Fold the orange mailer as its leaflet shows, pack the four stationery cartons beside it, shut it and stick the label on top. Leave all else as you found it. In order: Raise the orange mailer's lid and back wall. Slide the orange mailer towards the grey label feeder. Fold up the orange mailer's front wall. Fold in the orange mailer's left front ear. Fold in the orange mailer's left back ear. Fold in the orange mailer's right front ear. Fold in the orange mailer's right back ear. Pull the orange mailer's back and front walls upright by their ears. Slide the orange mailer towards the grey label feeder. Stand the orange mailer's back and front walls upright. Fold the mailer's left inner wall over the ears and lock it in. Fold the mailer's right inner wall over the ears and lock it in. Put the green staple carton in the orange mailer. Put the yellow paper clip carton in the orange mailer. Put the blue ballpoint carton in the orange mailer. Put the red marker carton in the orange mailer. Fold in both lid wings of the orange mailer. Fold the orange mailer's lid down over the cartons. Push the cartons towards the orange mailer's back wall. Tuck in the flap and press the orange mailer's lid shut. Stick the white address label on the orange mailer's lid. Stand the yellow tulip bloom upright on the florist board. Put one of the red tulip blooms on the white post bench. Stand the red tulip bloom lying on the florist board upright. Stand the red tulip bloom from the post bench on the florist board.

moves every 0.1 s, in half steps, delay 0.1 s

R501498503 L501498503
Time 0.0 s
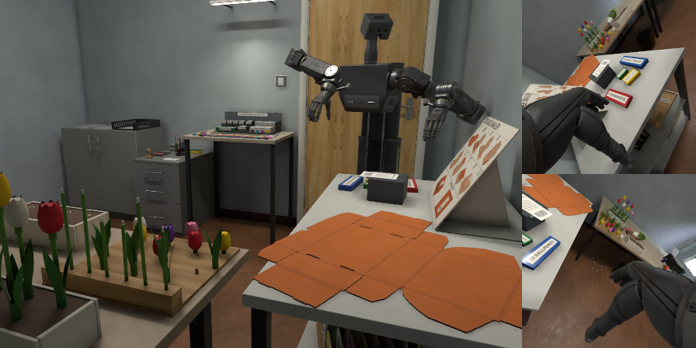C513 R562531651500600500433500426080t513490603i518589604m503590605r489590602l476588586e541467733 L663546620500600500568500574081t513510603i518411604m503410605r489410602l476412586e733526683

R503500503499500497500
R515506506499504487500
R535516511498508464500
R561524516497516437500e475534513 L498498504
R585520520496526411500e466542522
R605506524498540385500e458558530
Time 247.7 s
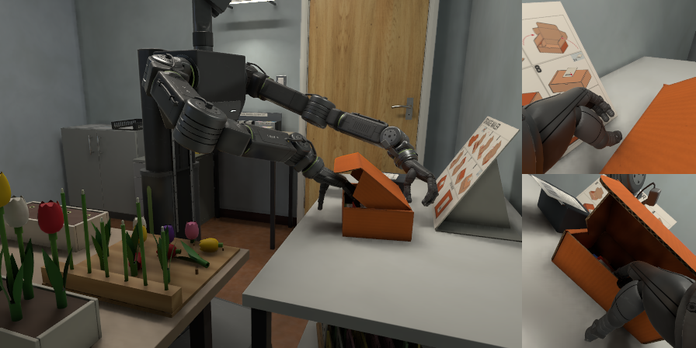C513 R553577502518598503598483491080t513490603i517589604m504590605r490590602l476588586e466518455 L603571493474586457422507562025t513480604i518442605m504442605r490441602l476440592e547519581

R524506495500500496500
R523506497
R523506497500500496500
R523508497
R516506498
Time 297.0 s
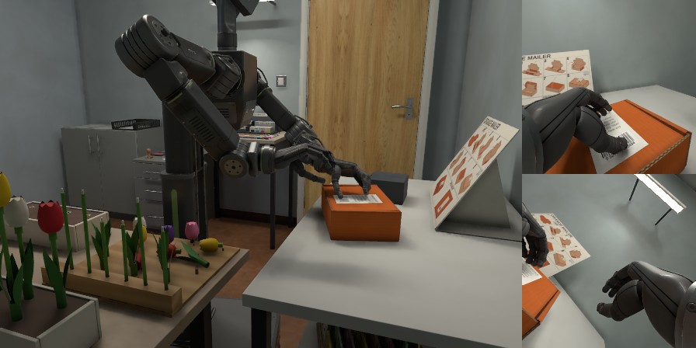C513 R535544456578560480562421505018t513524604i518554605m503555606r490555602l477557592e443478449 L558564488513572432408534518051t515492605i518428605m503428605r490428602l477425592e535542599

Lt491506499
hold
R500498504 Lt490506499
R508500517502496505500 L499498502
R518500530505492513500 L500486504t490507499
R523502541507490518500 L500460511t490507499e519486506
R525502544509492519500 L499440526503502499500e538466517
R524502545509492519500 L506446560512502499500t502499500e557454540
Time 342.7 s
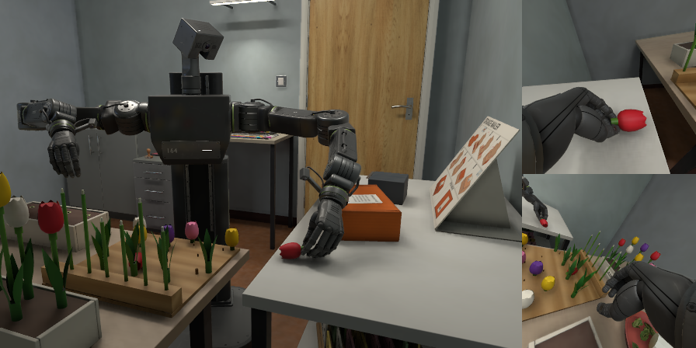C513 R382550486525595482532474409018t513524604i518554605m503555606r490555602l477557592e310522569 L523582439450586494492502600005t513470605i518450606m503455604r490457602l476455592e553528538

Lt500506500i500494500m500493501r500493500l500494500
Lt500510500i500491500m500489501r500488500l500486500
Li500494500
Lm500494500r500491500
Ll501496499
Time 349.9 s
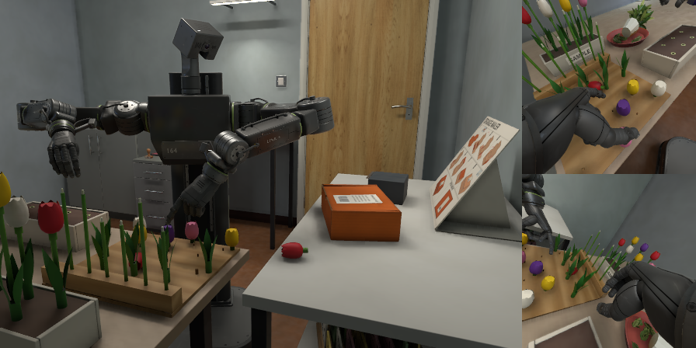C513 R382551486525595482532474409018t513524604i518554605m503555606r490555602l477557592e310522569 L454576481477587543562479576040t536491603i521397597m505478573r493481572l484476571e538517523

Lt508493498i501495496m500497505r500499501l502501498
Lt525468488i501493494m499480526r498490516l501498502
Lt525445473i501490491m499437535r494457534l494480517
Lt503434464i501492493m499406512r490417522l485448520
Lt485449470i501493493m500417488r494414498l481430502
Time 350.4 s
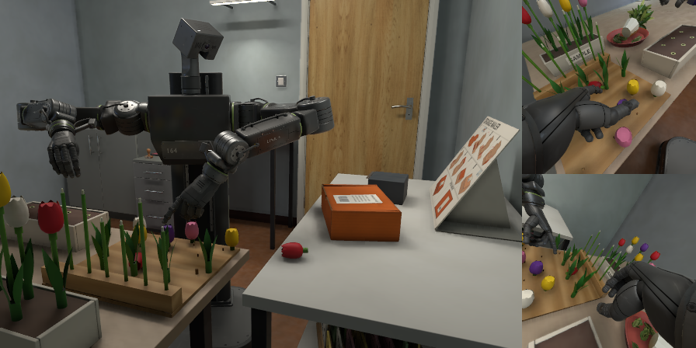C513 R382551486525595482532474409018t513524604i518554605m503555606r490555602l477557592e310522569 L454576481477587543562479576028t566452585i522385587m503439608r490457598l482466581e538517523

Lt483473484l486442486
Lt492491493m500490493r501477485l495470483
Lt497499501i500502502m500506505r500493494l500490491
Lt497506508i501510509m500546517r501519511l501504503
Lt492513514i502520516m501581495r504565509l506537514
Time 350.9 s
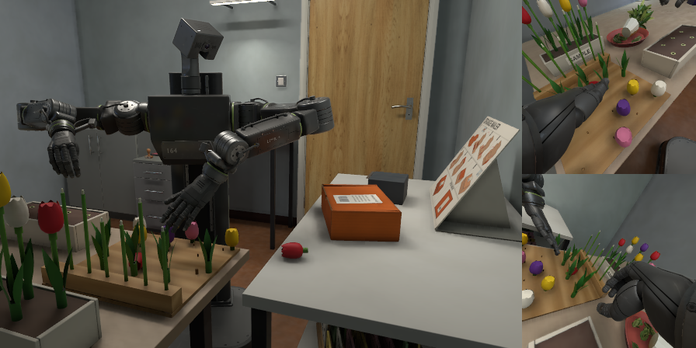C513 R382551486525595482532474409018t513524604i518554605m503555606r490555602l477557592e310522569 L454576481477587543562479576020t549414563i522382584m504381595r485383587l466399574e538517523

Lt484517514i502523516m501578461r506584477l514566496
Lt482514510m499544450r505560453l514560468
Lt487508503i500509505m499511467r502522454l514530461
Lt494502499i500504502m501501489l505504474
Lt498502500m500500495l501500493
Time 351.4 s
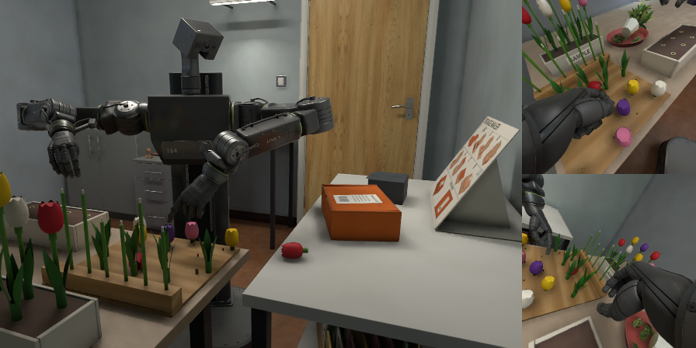C513 R382551486525595482532474409018t513524604i518554605m503555606r490555602l477557592e310522569 L454576481477587543562479576000t529432580i525406601m504467559r492469557l482469555e538517523

Lt500502501i497498499r501500500
Li497494497r500500501
Li497494497m500499499
Li498494497
Li499494497
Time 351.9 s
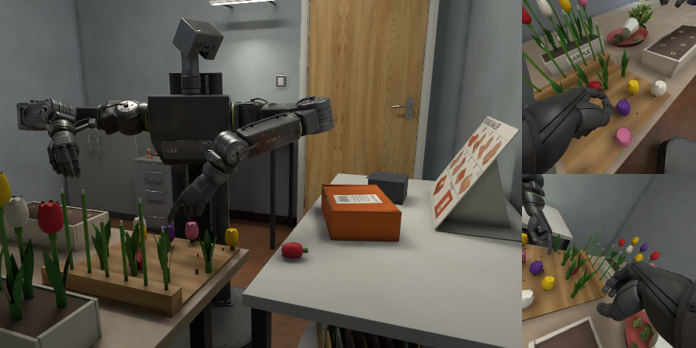C513 R382551486525595482532474409018t513524604i518554605m503555606r490555602l477557592e310522569 L454576481477587543562479576000t528434580i521402599m504466554r492468551l482469548e538517523

Li500494497
Li500495497
Li500497498
Li500498498
Li500497498
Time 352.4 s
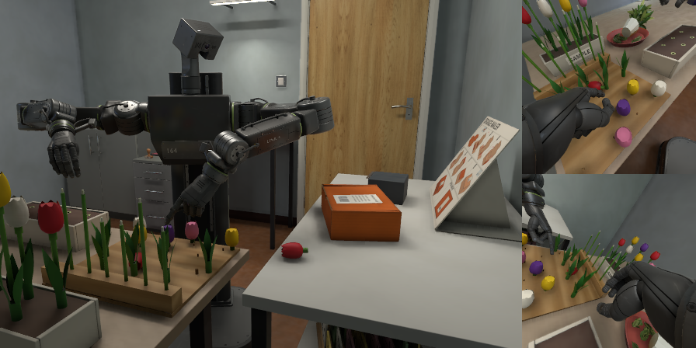C513 R382551486525595482532474409018t513524604i518554605m503555606r490555602l477557592e310522569 L454576481477587543562479576000t528434580i521394595m504466554r492468551l482469548e538517523

Li501496497
Li501496497
hold
Li500497498
Li500497497
L500498500500498504500i500498498
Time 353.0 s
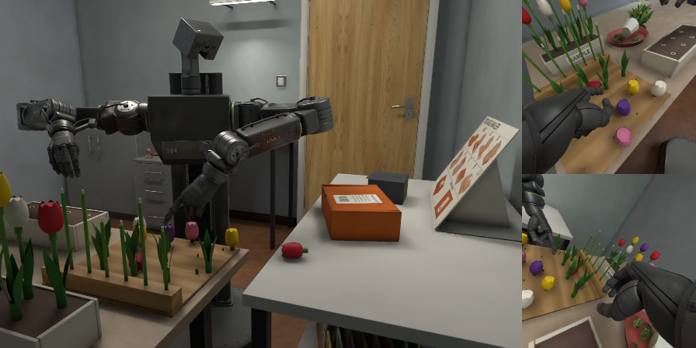C513 R382551486525595482532474409018t513524604i518554605m503555606r490555602l477557592e310522569 L454576481477587543562479576000t528434580i522389592m504466554r492468551l482469548e538517523

L498500499500498509500i500498498
L493508495505496513500i500498498
L487516490511496516500i500498498
L483522488518498514500i500498498
L483522488521500512500i500498498
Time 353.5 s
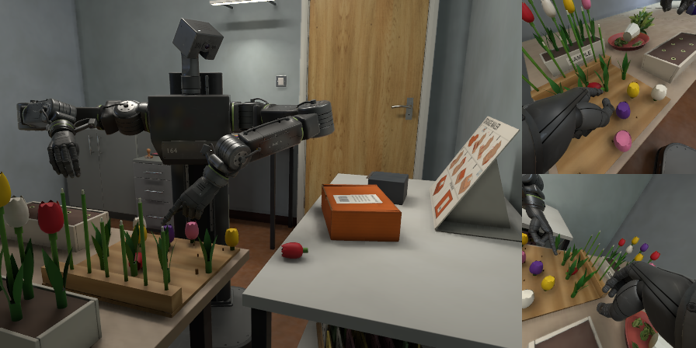C513 R382550486525595482532474409018t513524604i518554605m503555606r490555602l477557592e310522569 L452577480471584545562481576000t528434580i521389591m504466554r492468551l482469548e538521523

L485518494523502508500
L486510496522502505500
L486506498523502503500
L485506500523500503500
L482514501523498503500
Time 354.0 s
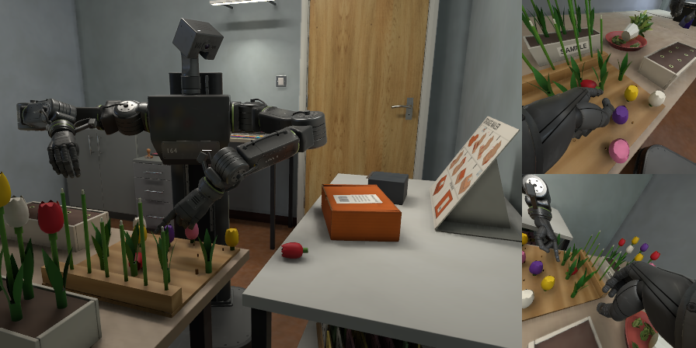C513 R382550486525595482532474409018t513524604i518554605m503555606r490555602l477557592e310522569 L448580478466573559564472572000t528434580i521389591m504466554r492468551l482469548e532528519

L482522501523496503500
L482526501521496503500
L486526502518498504500
L488522503514500502500e477516492
L492516503510500502500e480510491
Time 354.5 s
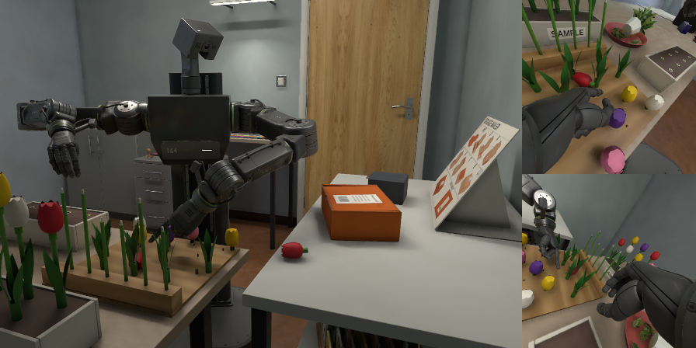C513 R382551486525595482532474409018t513524604i518554605m503555606r490555602l477557592e310522569 L444584478464562570563461567000t528434580i521389591m504466554r492468551l482469548e526533516

L495508502
hold
hold
hold
L496506498494498504500
L492512494486494507500
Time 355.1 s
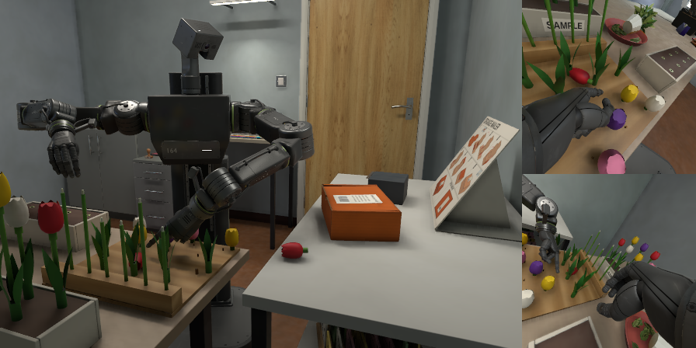C513 R382551486525595482532474409018t513524604i518554605m503555606r490555602l477557592e310522569 L443587478463558573564459565000t528434580i521389591m504466554r492468551l482469548e524534515

L487520490480492511500
L483524488477492512500
L483524488477492512500
L485520489478492510500
L491512490486494507500
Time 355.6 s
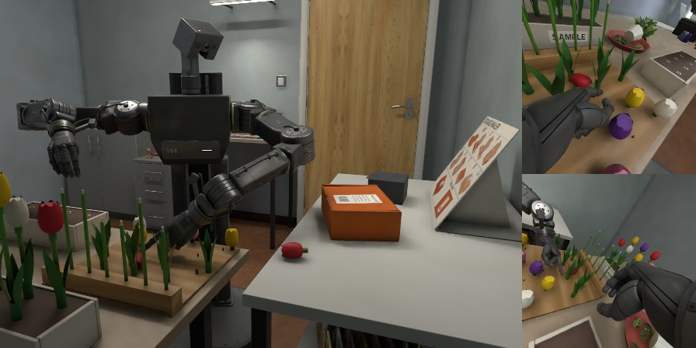C513 R382551486525595482532474409018t513524604i518554605m503555606r490555602l477557592e310522569 L440590476457564564563471572000t528434580i521389591m504466554r492468551l482469548e525538516

L497506492
L503502493
L505500493
L506498496
L507498499
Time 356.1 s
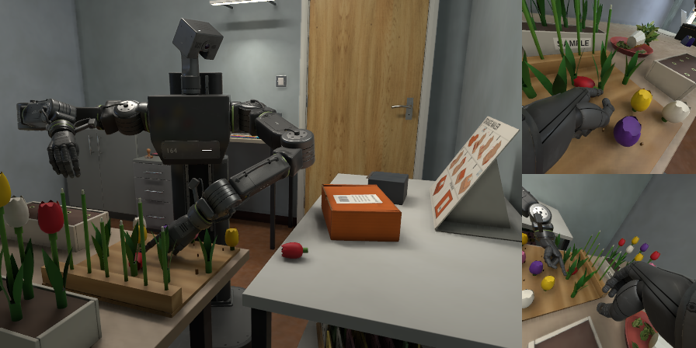C513 R382551486525595482532474409018t513524604i518554605m503555606r490555602l477557592e310522569 L439593473452566557562479576000t528434580i521389591m504466554r492468551l482469548e525540517

L510498502i500498498
L512498503
L514498504
L514498504
L514500504
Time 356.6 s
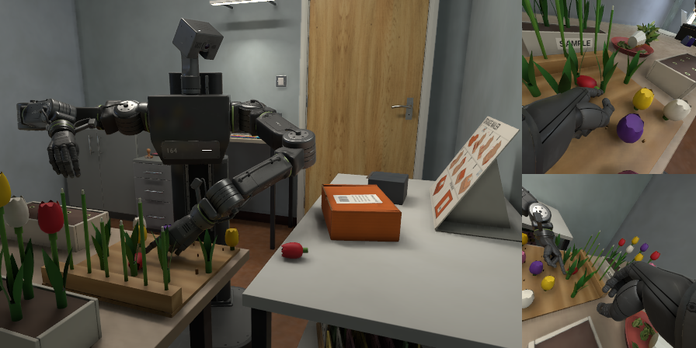C513 R382551486525595482532474409018t513524604i518554605m503555606r490555602l477557592e310522569 L440593473452567557562479576000t528434580i521390592m504466554r492468551l482469548e526540517

L512500503
L512498503
L510498502
hold
hold
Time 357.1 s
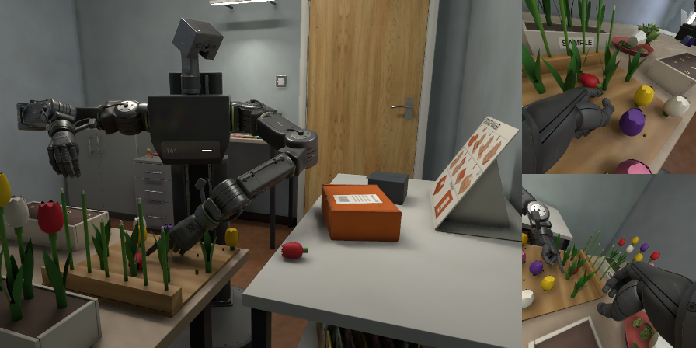C513 R382551486525595482532474409018t513524604i518554605m503555606r490555602l477557592e310522569 L443593473452567557562479576000t528434580i521390592m504466554r492468551l482469548e528540518

hold
L498494505489496491500
L494488508479492482500
L487482510474490475500e501422487
L480482506470488474500
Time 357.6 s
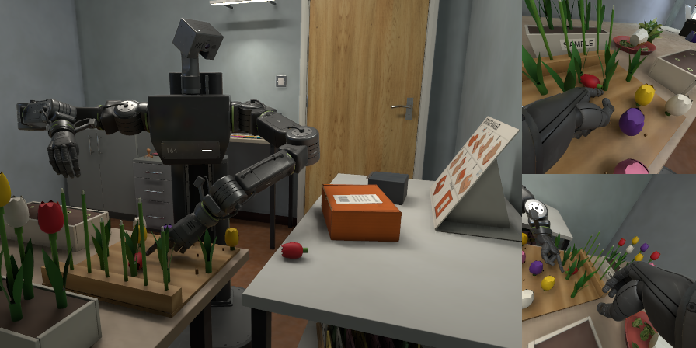C513 R382551486525595482532474409018t513524604i518554605m503555606r490555602l477557592e310522569 L443593473454572553559480578000t528434580i521390592m504466554r492468551l482469548e529537518

L473486501469488471500
L472492499470488474500i501498498
L481500498478492481500
L492508499
L501512498i500498498
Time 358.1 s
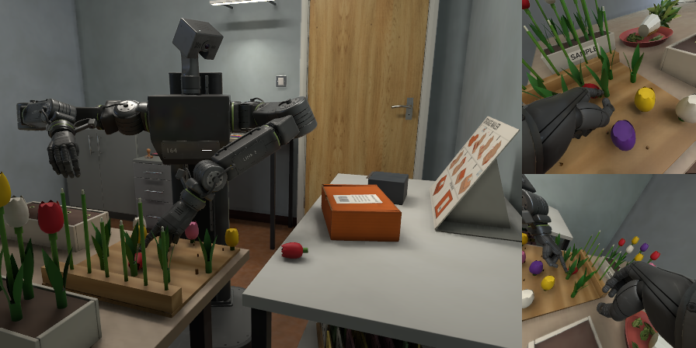C513 R381551486525595482532474409018t513524604i518554605m503555606r490555602l477557592e310522569 L438591473466589532549488586000t528434580i522390592m504466554r492468551l482469548e522517514

L505514498
L509514500i500498498
L512512499
L513508499i500498498
L513504499
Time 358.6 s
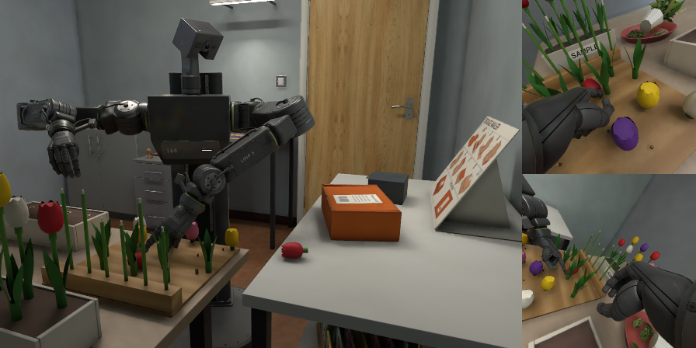C513 R382551486525595482532474409018t513524604i518554605m503555606r490555602l477557592e310522569 L439594472467590530548488587000t528434580i521391593m504466554r492468551l482469548e522518513

L511502500i500498498
Li499498498
Li497498498
Li496497498
hold
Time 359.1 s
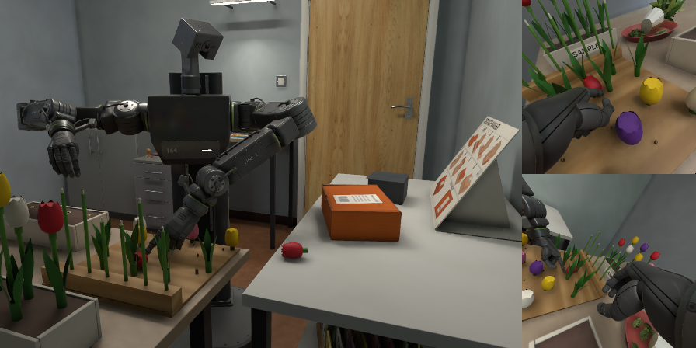C513 R382551486525595482532474409018t513524604i518554605m503555606r490555602l477557592e310522569 L440595472467590530548489587000t528434580i523391593m504466554r492468551l482469548e523519514

hold
Li496498498
Li496498498
hold
L504500502i497498498
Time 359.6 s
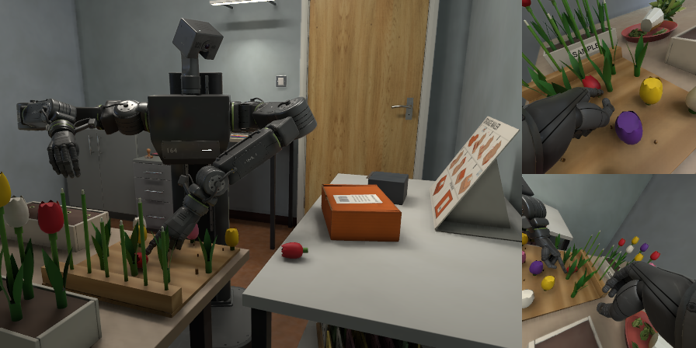C513 R381551486525595482532474409018t513524604i518554605m503555606r490555602l477557592e310522569 L440595472467590530549489587000t528434580i521390592m504466554r492468551l482469548e523519514

L508500501
L511500500i498498498
L513500501
L512500503
L512500503i498498498
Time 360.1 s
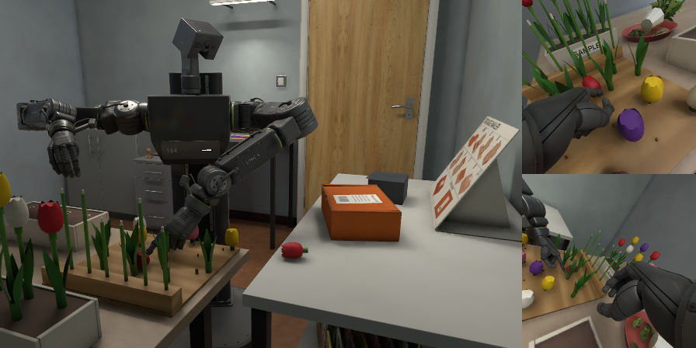C513 R382550486525595482532474409018t513524604i518554605m503555606r490555602l477557592e310522569 L441595472467590530549489587000t528434580i521389592m504466554r492468551l482469548e524519514

L510502502i499498498
L509502504
L507500503i500498498
hold
hold
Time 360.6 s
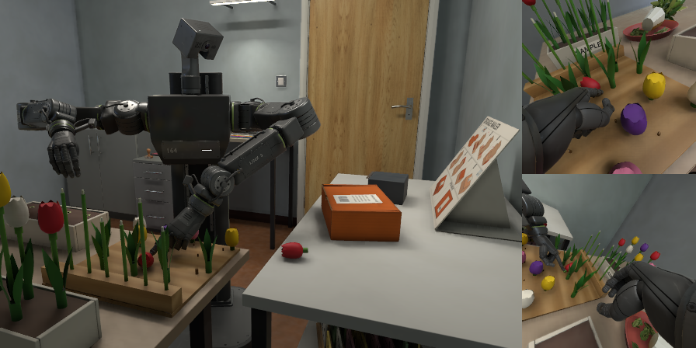C513 R382551486525595482532474409018t513524604i518554605m503555606r490555602l477557592e310522569 L443595472467590530548489587000t528434580i521389591m504466554r492468551l482469548e526519515

Li500498498
hold
Li501498498
hold
Li501498498
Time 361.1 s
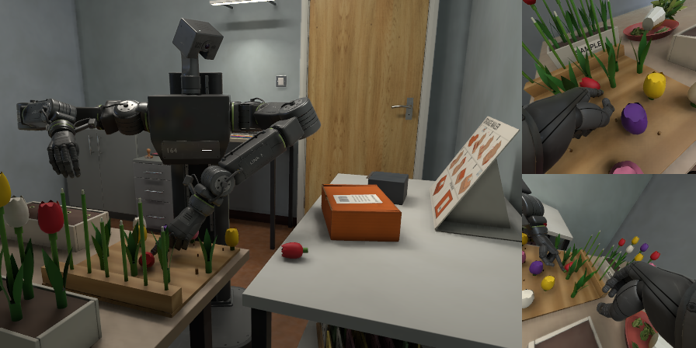C513 R382551486525595482532474409018t513524604i518554605m503555606r490555602l477557592e310522569 L444595472467590530548489587000t528434580i521390592m504466554r492468551l482469548e526519515

hold
Li500498498
hold
hold
Li500498498
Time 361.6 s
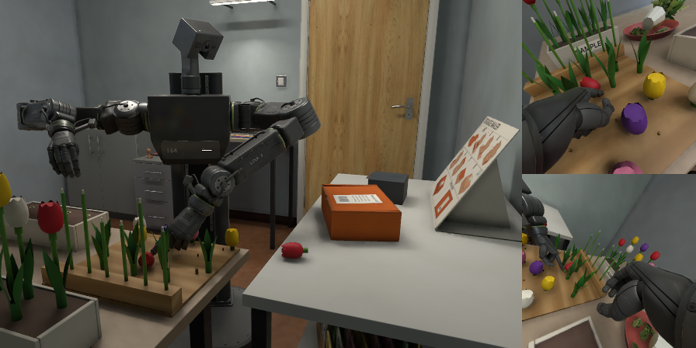C513 R382551486525595482532474409018t513524604i518554605m503555606r490555602l477557592e310522569 L444595472467590530548488587000t528434580i522391593m504466554r492468551l482469548e526519515

L501498503
L501494503
L501490503i500498498
L502486501
L500486500
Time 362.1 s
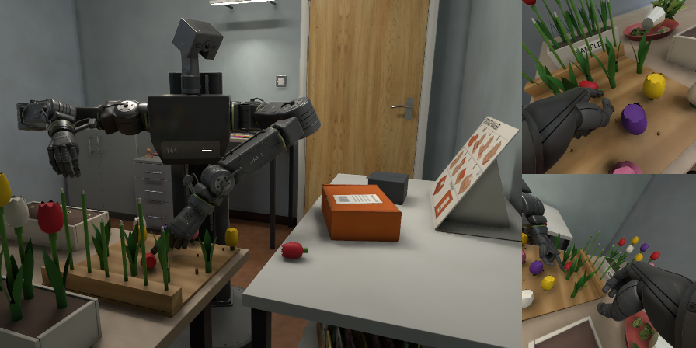C513 R382551486525595482532474409018t513524604i518554605m503555606r490555602l477557592e310522569 L444594472467590530548488587000t528434580i521391593m504466554r492468551l482469548e526519515

L499484502i500498498
L497486503
L493486506
L487490505i500498498e485490494
L479496504e478492490
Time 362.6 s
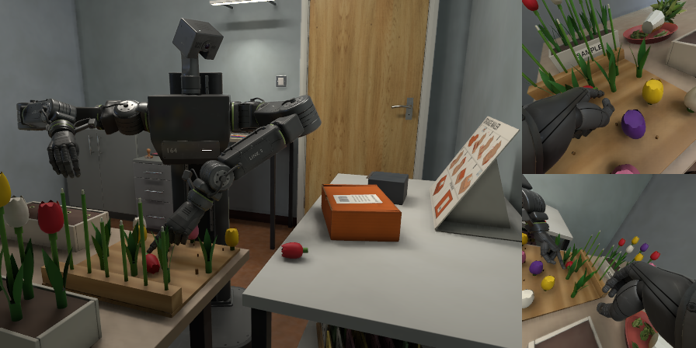C513 R382551486525595482532474409018t513524604i518554605m503555606r490555602l477557592e310522569 L443591472467590530548488587000t528434580i521392594m504466554r492468551l482469548e526517515

L478506501e478498490
L482516496i500498498
L493520495
L502516495
L509510495i500498498
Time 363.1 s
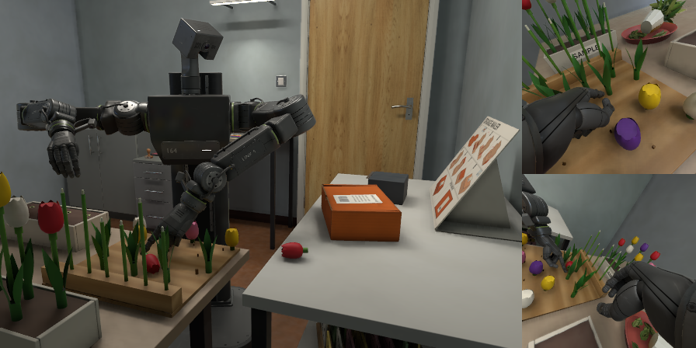C513 R381551486525595482532474409018t513524604i518554605m503555606r490555602l477557592e310522569 L439593471467590530548488587000t528434580i521393595m504466554r492468551l482469548e522517514

L512506497
L514502498
L514500498
L513498499i501498498
L511498500
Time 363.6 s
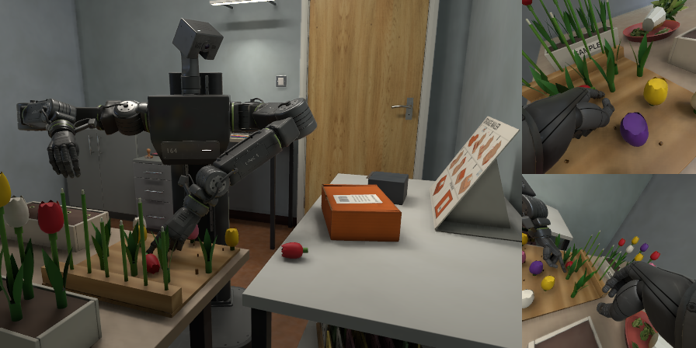C513 R382551486525595482532474409018t513524604i518554605m503555606r490555602l477557592e310522569 L441595470467590530548488587000t528434580i521394595m504466554r492468551l482469548e523519514

L508498501
hold
Li500498498
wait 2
L504488506
L506474511i500498498
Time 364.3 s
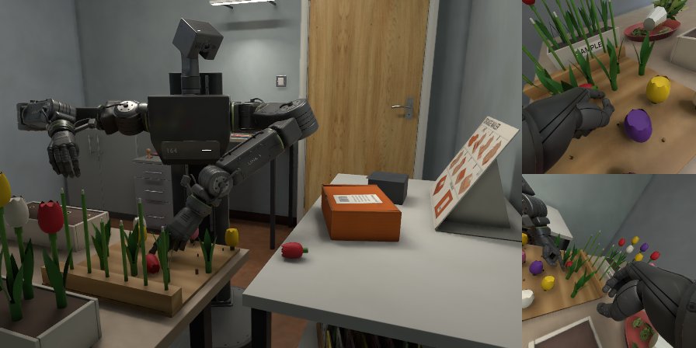C513 R382551486525595482532474409018t513524604i518554605m503555606r490555602l477557592e310522569 L443595470467590530548488587000t528434580i521395596m504466554r492468551l482469548e524520514

L508450521
L510430526e521454516
L509410528505494502500e525442522
L508400527509488504500i500498498
L506404522516478507500
